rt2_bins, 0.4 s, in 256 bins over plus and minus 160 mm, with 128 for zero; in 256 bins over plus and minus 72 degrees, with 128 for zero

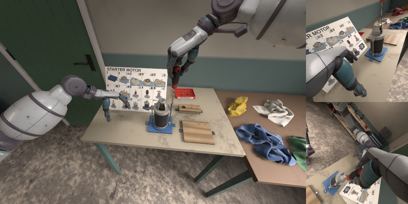R 642 -52 372, 12 8 -99, -33 94 3, 11, tips 17 37 152, 23 81 154, 9 56 79. L 618 245 126, -18 -25 -95, -81 58 0, 111, tips 21 8 153, 34 -123 155, 9 -124 154. Base. Camera 205 9 611, 73 7 -69, 9 -100 0

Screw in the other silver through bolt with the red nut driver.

0 131 127 128 129 127 73 254 128 128 128 128 128 128 128 128 128 128 128 128 128 128 128 17 128 128 128 128 128 128 128 128 128 128 128 128
